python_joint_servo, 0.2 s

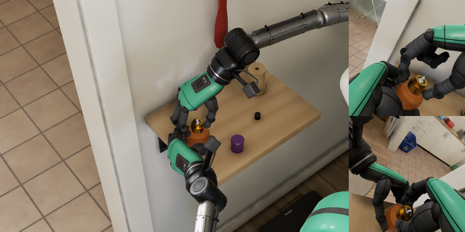R joints 91 42 -85 106 78 -55 12, 499 -32 82, 2 2 -100, 58 81 3, 34, tips 15 22 125, 24 71 125, 6 71 125, -10 40 64, -21 39 59. L joints 49 47 -70 115 -2 -28 135, 504 -39 40, 19 -89 -40, -98 -20 -3, 44, tips 15 -13 124, 21 -71 125, 4 -73 125, -12 -73 122, -27 -85 109. Torso joints 230. Camera -20 659 1083, 43 -51 -74, -80 -59 -6
right.servo_j([1.593, 0.727, -1.482, 1.848, 1.357, -0.957, 0.205])
right.gripper.move(0.034)
right.move_thumb(0.015, 0.022, 0.125)
right.move_index(0.024, 0.071, 0.125)
right.move_middle(0.006, 0.071, 0.125)
right.move_ring(-0.010, 0.040, 0.064)
right.move_little(-0.021, 0.039, 0.059)
left.servo_j([0.856, 0.819, -1.218, 2.004, -0.036, -0.486, 2.361])
left.gripper.move(0.044)
left.move_thumb(0.015, -0.013, 0.124)
left.move_index(0.021, -0.071, 0.125)
left.move_middle(0.004, -0.073, 0.125)
left.move_ring(-0.012, -0.073, 0.122)
left.move_little(-0.027, -0.085, 0.109)
torso.move(0.230)

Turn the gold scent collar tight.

right.servo_j([1.545, 0.667, -1.404, 1.650, 1.743, -1.040, -0.476])
right.gripper.move(0.033)
right.move_thumb(0.015, 0.023, 0.125)
right.move_middle(0.006, 0.072, 0.125)
right.move_ring(-0.010, 0.040, 0.066)
right.move_little(-0.021, 0.039, 0.060)
left.servo_j([0.851, 0.815, -1.219, 1.998, -0.031, -0.483, 2.368])
left.gripper.move(0.029)
left.move_thumb(0.015, -0.043, 0.118)
left.move_index(0.020, -0.055, 0.120)
left.move_middle(0.004, -0.063, 0.122)
left.move_ring(-0.013, -0.068, 0.121)
left.move_little(-0.033, -0.082, 0.110)
